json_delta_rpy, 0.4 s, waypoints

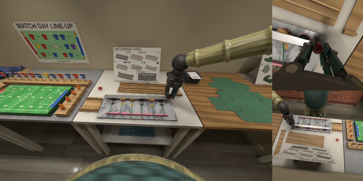R 593 -208 73, 0 0 -100, -1 -100 0, 28. Camera 134 3 502, 76 3 -65, 4 -100 0

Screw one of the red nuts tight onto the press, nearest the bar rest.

{"arm": {"position": {"x": -0.4, "y": 0.5, "z": 0.7}, "rotation": {"roll": 0.4, "pitch": 0.1, "yaw": -51.2}, "grip": 0.23}}
